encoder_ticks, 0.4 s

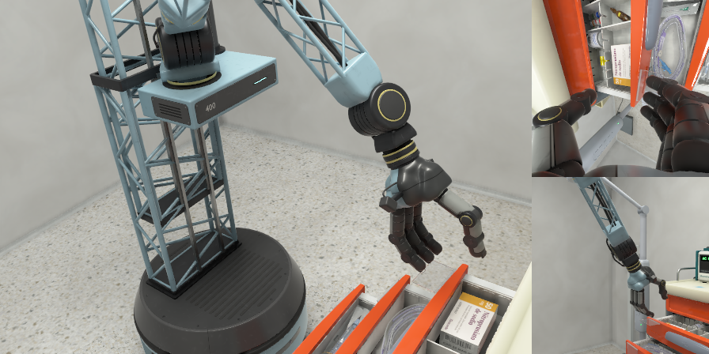R joints 36 46 31 105 88 -14 74, 842 -164 877, 54 -6 -84, -84 9 -54, 80, tips 0 -53 176, 30 51 178, 0 51 178, -30 51 178. Torso joints 489. Camera 1072 -888 1479, -57 64 -51, 78 61 -10
2460,2573,2396,3246,3050,1890,2888,80,0,-53,176,30,51,178,0,51,178,-30,51,178,489

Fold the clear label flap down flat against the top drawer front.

2463,2625,2401,3245,2883,1875,3032,69,0,-46,176,30,44,178,0,44,178,-30,44,178,489
